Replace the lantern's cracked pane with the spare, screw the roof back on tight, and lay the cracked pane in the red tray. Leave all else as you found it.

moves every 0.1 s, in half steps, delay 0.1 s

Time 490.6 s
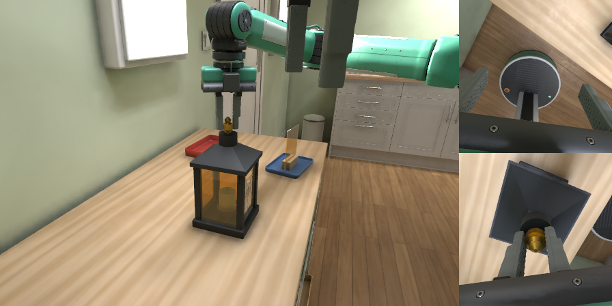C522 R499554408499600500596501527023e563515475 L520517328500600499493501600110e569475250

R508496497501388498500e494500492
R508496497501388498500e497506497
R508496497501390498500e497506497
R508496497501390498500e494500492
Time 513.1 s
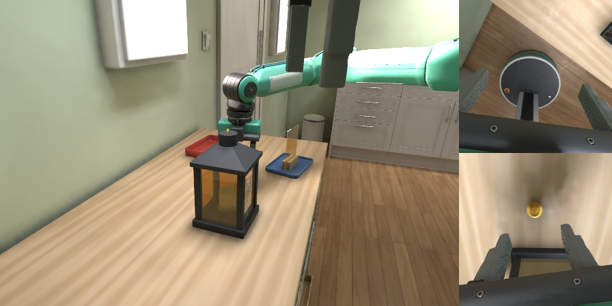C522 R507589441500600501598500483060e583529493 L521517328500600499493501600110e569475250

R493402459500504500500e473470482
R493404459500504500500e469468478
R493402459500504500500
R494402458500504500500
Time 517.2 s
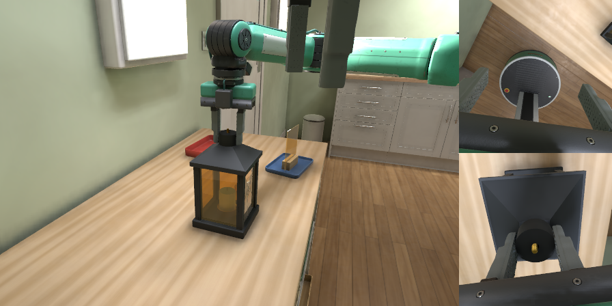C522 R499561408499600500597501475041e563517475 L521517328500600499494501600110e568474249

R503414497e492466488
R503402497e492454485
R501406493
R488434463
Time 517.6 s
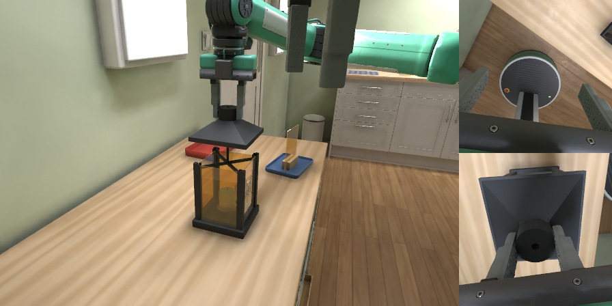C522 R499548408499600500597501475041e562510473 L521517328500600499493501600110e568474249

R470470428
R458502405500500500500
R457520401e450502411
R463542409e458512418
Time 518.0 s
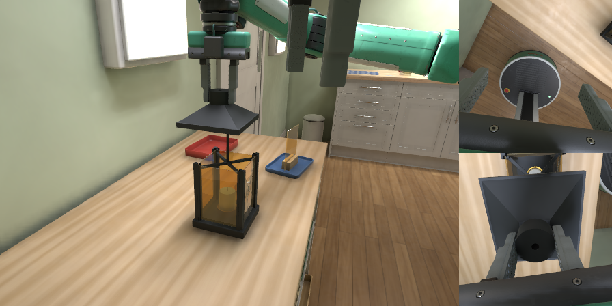C522 R493538395500600500597500475041e555506461 L521517328500600499493501600110e568474249

R469560423e467526431
R474580435e472536438
R478588446e480540450
R478596452e483550453
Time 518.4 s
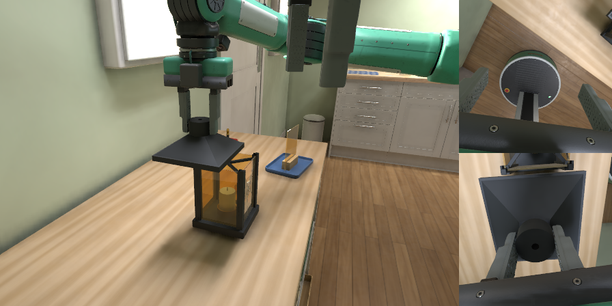C522 R486550378500600500597500475041e547510447 L521517328500600499494501600110e568474249

R480594453e482546450
R483598453e483546443
R483596453
R483594456
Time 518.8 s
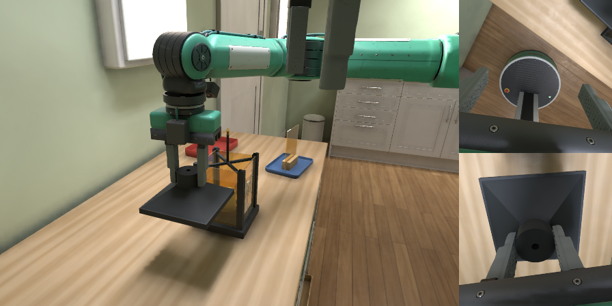C522 R481571368500600500597500475041e544520437 L521518328500600499493501600110e568474249

R486596461
R490588475
R496578489
R501560498e500530479
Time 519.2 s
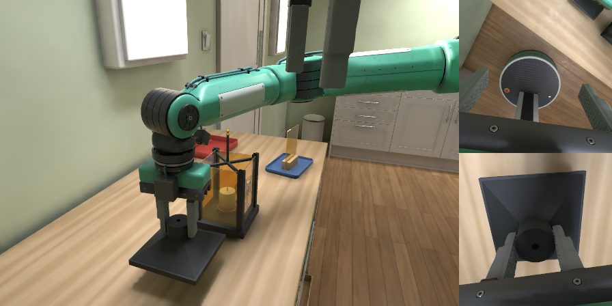C522 R477590360500600500597500475041e543530426 L521517328500600500494501600110e568474249

R503542500e502518486
R503528500
R504520501
R503508500
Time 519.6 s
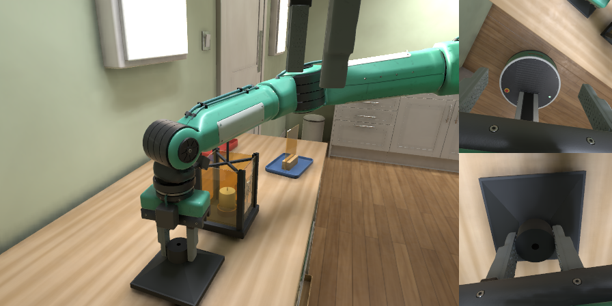C522 R477601359500600500597500475041e543535425 L521517328500600499494501600110e568474249

hold
hold
R502502501500500500513
hold
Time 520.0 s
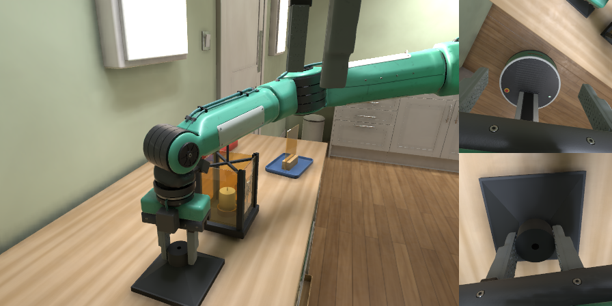C522 R477602359500600500597500475043e543536424 L521517328500600500494501600110e568474249

hold
hold
R504496501
hold
R502488501
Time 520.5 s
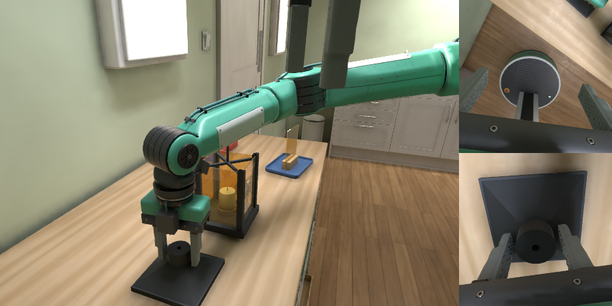C522 R477603359500600500597500475054e543536424 L521517328500600500494501600110e568474249

R502472501
R503450500
R504432501
R515424516503502500500
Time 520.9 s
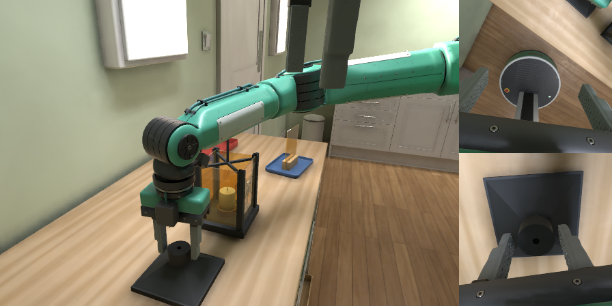C522 R476598359500600500597500475054e543534425 L521517328500600500494501600110e568474249

R535428542507504498500e502458544
R551434560511506496500
R559438570512506495500
R562442572512506495500
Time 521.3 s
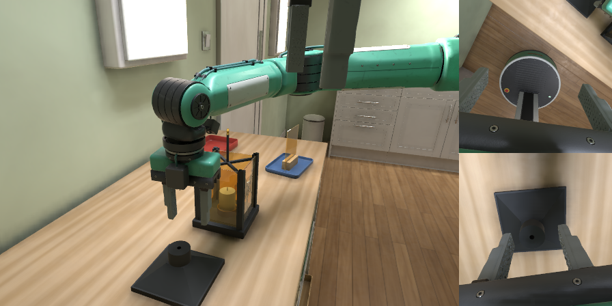C522 R483583367501600504596501472054e544525435 L521517328500600500494500600110e568474249

R560442574514506496500
R560444574515506495500
R563446574514506493500
R563454574512506495500e528470559 Le497502503
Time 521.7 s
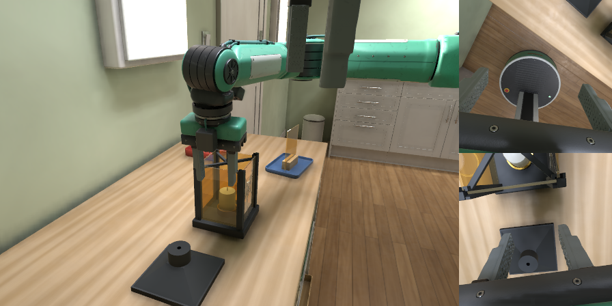C522 R495571382503599514595501468054e548519450 L521517328500600500493501600110e568474249

R562464572512506495500e531456559
R555474564512504495500e526458544
R541482547508504497500e521470531
R524492527505502497500e511482515
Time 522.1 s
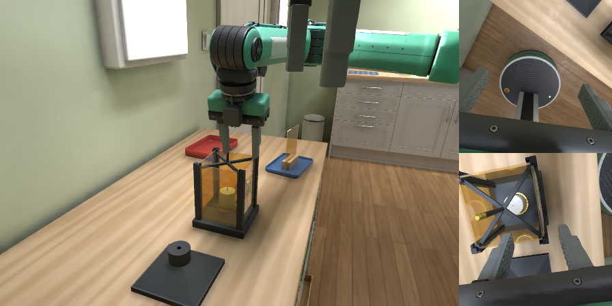C522 R507564397507597522594501465054e555511462 L521517328500600499494501600110e568474249

R511494509e503488503
hold
hold
hold
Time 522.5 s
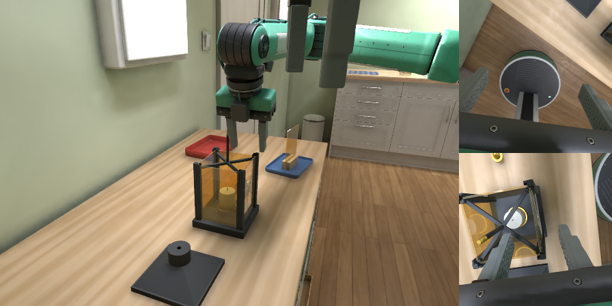C522 R510563400508597524593501464054e557508465 L521517328500600499493501600110e568474249

R503498500500500500462
hold
hold
hold
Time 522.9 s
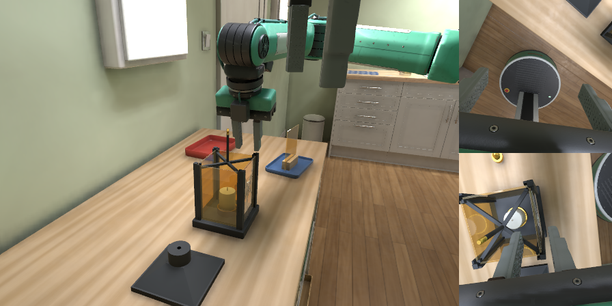C522 R510563401509597524593501464020e557508465 L521517328500600499494501600110e568474249

hold
hold
R503508500
R504526501
R504544501
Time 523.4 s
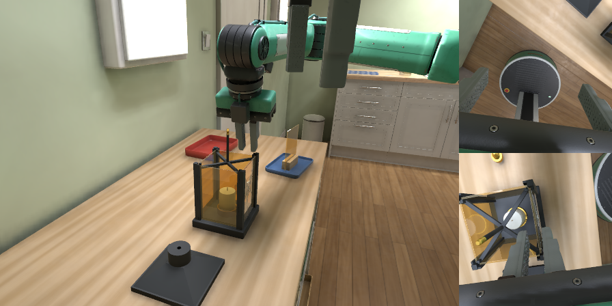C522 R510564401509597524593501464016e557508465 L521517328500600499494501600110e568474249

R502552501498500499500
R503550500
R503542500500500500500
R503528500
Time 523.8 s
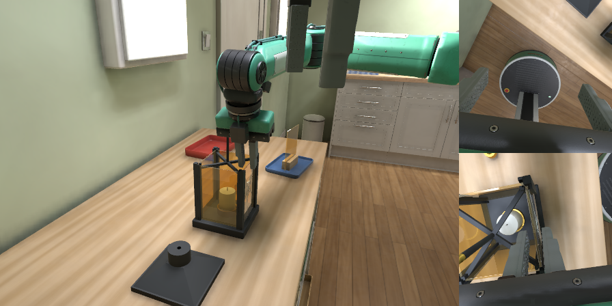C522 R510575401509597523593500464016e556513465 L521517328500600499493501600110e568474249

hold
R501500498
hold
hold
R503498500500500500484
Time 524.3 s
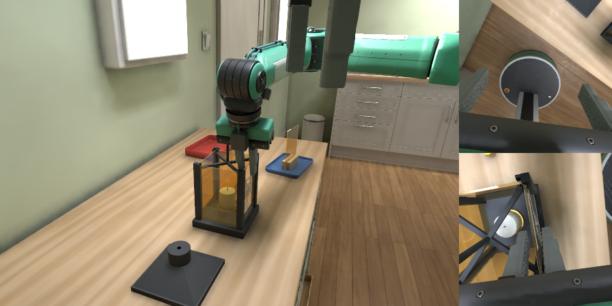C522 R510577401509597524593500464016e556515465 L521517328500600499494501600110e568474249

hold
hold
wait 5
R503488497
R503470497e498482496
